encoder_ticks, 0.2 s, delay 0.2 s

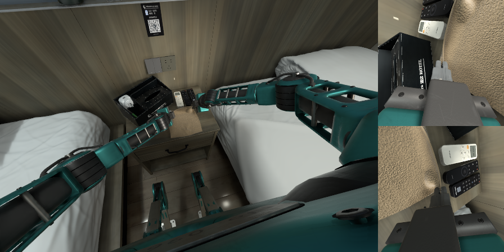R joints 63 30 -103 61 -131 23 153, 616 -191 36, 58 19 -79, 81 -6 58, 3. L joints 42 1 -73 48 -9 -32 -4, 606 -33 34, 76 -24 -60, -63 -12 -76, 3. Torso joints 29. Camera 110 -19 592, 55 -15 -82, -26 -96 0
2762,2390,877,2746,554,2304,3784,3,2531,2057,1214,2597,1946,1687,2004,3,29

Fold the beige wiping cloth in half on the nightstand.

2756,2530,952,3011,504,2453,3817,5,2549,2172,1196,2895,2186,1467,1874,0,29
